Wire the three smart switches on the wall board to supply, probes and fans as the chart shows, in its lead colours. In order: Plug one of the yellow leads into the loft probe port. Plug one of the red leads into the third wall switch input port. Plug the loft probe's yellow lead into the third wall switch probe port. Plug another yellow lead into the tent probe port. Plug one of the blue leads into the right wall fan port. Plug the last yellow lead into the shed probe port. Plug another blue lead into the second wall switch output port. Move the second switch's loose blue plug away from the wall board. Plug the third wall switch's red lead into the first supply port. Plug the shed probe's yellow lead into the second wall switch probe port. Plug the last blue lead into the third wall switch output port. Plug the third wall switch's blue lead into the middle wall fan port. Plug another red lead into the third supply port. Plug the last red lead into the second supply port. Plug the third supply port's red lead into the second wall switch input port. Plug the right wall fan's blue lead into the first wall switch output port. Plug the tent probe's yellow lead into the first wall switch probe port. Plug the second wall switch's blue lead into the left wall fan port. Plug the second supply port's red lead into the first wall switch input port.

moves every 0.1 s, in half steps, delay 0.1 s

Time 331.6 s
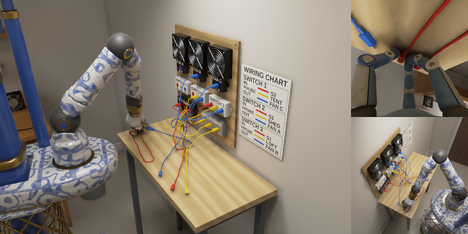C526 R442685599490589544405504469011t500472646i503502646m491503648e449561527

R500502502t500505500
R500498502t500505500
R500486500500502502500t500501500
R504468499500506502500t500512495i485491489m521490487
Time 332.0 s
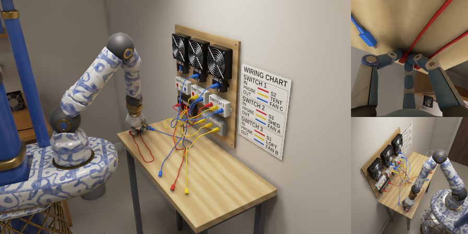C526 R442685599490589544405504470010t500476647i504502647m491503648e448561526

R509446496500512500500t500522488i473484476m531483474
R516430497500520500500t500524488i471484474m532483472
R521432495500528502500t500524487i470484472m533483470
R525444494500534502500t500526486i467482468m535482466
